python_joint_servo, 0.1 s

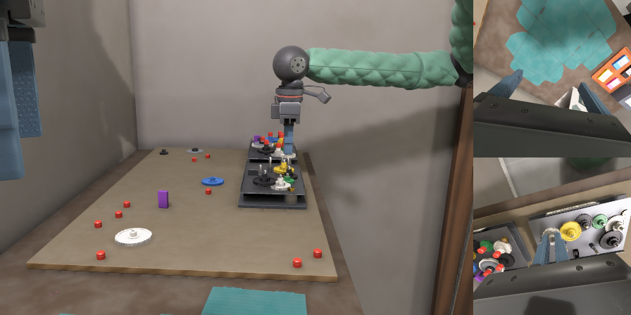R joints -54 31 44 134 51 -94 21, 223 -612 902, 0 0 -100, 42 91 0, 12. L joints 79 27 -85 102 80 -92 74, 739 -13 1094, 0 0 -100, 0 100 0, 110. Torso joints 836. Base. Camera 693 297 1153, -33 -91 -26, -94 34 0
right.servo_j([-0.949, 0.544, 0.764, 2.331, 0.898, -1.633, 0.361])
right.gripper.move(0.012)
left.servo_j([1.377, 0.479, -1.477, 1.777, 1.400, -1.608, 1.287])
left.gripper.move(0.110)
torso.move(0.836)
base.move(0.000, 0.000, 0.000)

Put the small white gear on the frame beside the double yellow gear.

right.servo_j([-0.946, 0.542, 0.753, 2.322, 0.889, -1.623, 0.358])
right.gripper.move(0.000)
